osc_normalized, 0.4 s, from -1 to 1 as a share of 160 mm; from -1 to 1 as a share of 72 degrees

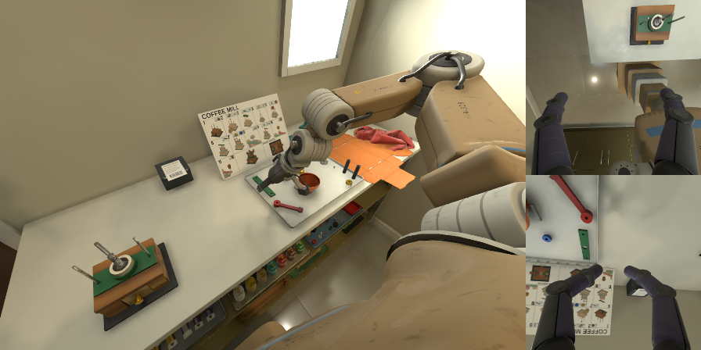R 421 -310 174, 51 6 -86, -11 99 1, 29, tips 0 -23 146, 0 23 147. L 317 298 438, 0 0 -100, 0 -100 0, 126, tips 0 75 146, 0 -74 147. Base. Head -36 42. Camera 88 -50 593, 60 -43 -67, -58 -81 0

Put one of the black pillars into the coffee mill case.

[-0.024, -0.688, -0.082, 0.006, 0.029, -0.178, 0.53, 0.000, 0.000, 0.000, 0.000, 0.000, 0.000, 0.000, -0.003, 0.000, 0.000, 0.000, 0.000, -1.00, 0.000, 0.000, 0.000, 0.000, 0.000, 0.000, 0.000, 0.000, 0.000, 0.000, 0.000]
